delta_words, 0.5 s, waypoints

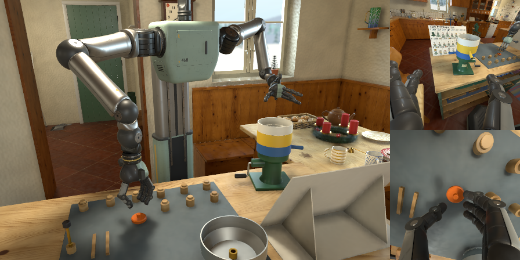R -208 522 824, 1 100 0, 71 0 71, 32, tips 0 -25 144, 23 24 147, 0 24 146, -23 24 146. L 438 315 1428, -10 27 -96, -99 -1 10, 126, tips 0 74 145, 23 -103 129, 0 -73 147, -23 -102 129. Base. Camera 607, -1 31 95, 100 2 0

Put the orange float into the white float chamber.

R right 3 down 15 tipleft 1 open 1t500500500i500500499m500500500r500500500 L right 0t500500500i500501501m500500500r500500500 B500500500
